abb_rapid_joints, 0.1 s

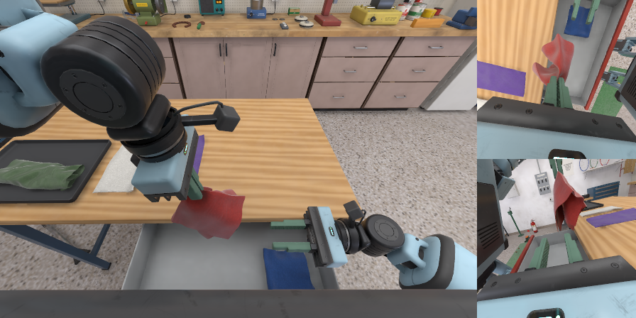R joints 27 55 -38 127 133 -38 -89, 306 -82 955, 1 100 -2, 100 -1 1, 31. L joints 142 34 -100 129 111 -72 1, 340 75 1079, 4 -15 -99, -100 1 -5, 3. Torso joints 445. Base. Head 0 49. Camera 170 0 1356, 66 0 -75, 0 -100 0
T_ROB_R: MoveAbsJ [27.5,55.4,-38.1,127.3,133.0,-38.5,-89.2], vmax, fine, tool0;
T_ROB_R: g_MoveTo 31.3;
T_ROB_L: MoveAbsJ [141.8,33.7,-99.8,128.8,111.1,-71.9,1.1], vmax, fine, tool0;
T_ROB_L: g_MoveTo 2.8;
Set_torso [445.5];
Set_base [0.0,0.0,0.0];
Set_head [-0.1,48.7];

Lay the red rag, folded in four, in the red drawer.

T_ROB_L: g_MoveTo 5.7;
Set_base [0.0,-0.2,0.0];
